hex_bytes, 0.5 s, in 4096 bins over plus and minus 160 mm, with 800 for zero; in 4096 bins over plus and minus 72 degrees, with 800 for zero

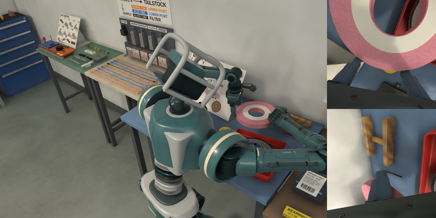R 454 872 1044, 33 65 68, -34 76 -56, 0. L 272 858 1150, 9 100 5, -49 8 -87, 80. Base. Camera 1007, -7 57 82, 99 13 0

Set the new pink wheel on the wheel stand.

4A189F611800842832FFF4DF98B6807FC80884946F800800800
